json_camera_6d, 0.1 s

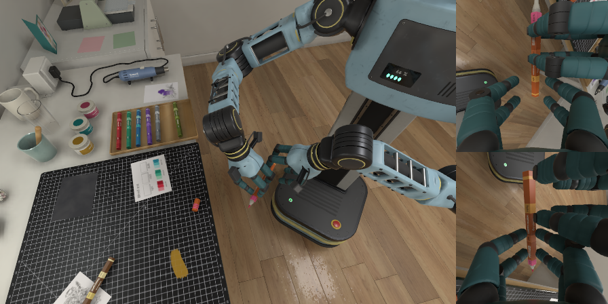R 83 94 600, 42 69 59, 74 11 -66, 11, tips 19 -15 129, 19 12 129, -19 13 129, -19 -13 129. L 139 46 610, -43 24 87, -73 -66 -18, 39, tips 19 28 131, 19 -27 131, -19 -27 131, -19 28 131. Camera 1378, -2 -57 -82
{"right": {"position": [0.083, 0.094, 0.600], "rotation": [0.521, -0.717, 0.464, 0.740, 0.109, -0.663], "gripper": 0.011, "thumb": [0.019, -0.015, 0.129], "index": [0.019, 0.012, 0.129], "middle": [-0.019, 0.013, 0.129], "ring": [-0.019, -0.013, 0.129]}, "left": {"position": [0.139, 0.046, 0.610], "rotation": [-0.527, 0.713, -0.462, -0.733, -0.657, -0.178], "gripper": 0.039, "thumb": [0.019, 0.028, 0.131], "index": [0.019, -0.027, 0.131], "middle": [-0.019, -0.027, 0.131], "ring": [-0.019, 0.028, 0.131]}}

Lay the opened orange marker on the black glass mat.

{"right": {"position": [0.048, 0.087, 0.606], "rotation": [0.495, -0.718, 0.489, 0.775, 0.111, -0.622], "gripper": 0.000, "thumb": [0.019, -0.012, 0.128], "index": [0.019, 0.005, 0.126], "middle": [-0.019, 0.005, 0.126], "ring": [-0.019, -0.004, 0.126]}, "left": {"position": [0.188, 0.049, 0.570], "rotation": [-0.529, 0.714, -0.459, -0.733, -0.657, -0.177], "gripper": 0.040, "thumb": [0.019, 0.028, 0.131], "index": [0.019, -0.028, 0.131], "middle": [-0.019, -0.028, 0.131], "ring": [-0.019, 0.028, 0.131]}}
